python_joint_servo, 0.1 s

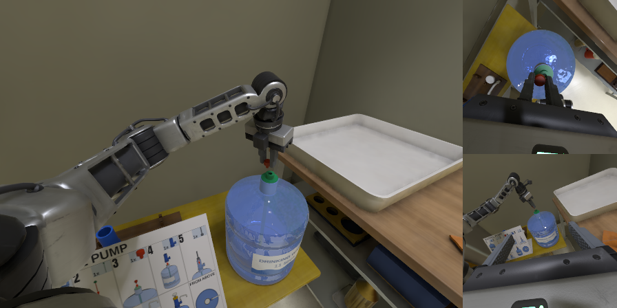R joints -14 68 53 138 -58 62 -7, 322 -217 1153, 52 79 -33, 81 -58 -11, 110. L joints 74 38 -57 92 -112 103 38, 530 210 972, 22 -1 -98, -11 -99 -2, 21. Torso joints 372. Base. Head 34 32. Camera 114 50 1266, 70 48 -53, 57 -82 0
right.servo_j([-0.236, 1.187, 0.930, 2.409, -1.018, 1.090, -0.123])
right.gripper.move(0.110)
left.servo_j([1.296, 0.671, -1.003, 1.599, -1.954, 1.801, 0.664])
left.gripper.move(0.021)
torso.move(0.372)
base.move(0.000, 0.000, 0.000)
head.move(0.602, 0.561)

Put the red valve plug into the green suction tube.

right.servo_j([-0.236, 1.187, 0.931, 2.408, -1.017, 1.090, -0.123])
left.servo_j([1.302, 0.653, -1.012, 1.597, -1.951, 1.792, 0.667])
left.gripper.move(0.019)
base.move(0.000, 0.000, 0.001)
head.move(0.599, 0.561)
